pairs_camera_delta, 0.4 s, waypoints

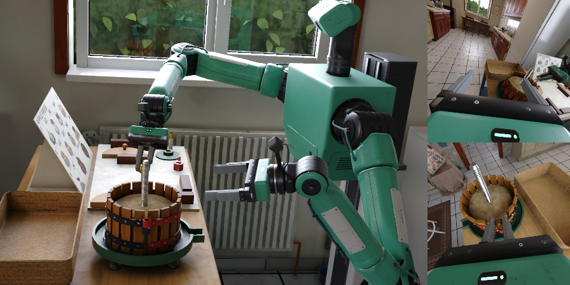R -199 68 1621, -12 85 -52, -99 -9 7, 16. L 4 87 1271, -98 7 20, 16 -42 89, 110. Base. Camera 801, 7 -94 -32

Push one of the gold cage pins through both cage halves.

R: position x=-2 y=+24 z=+9 grip=-16 | L: position x=+0 y=+0 z=+0 | base forward=+0 left=+0 turn_left=+0.0
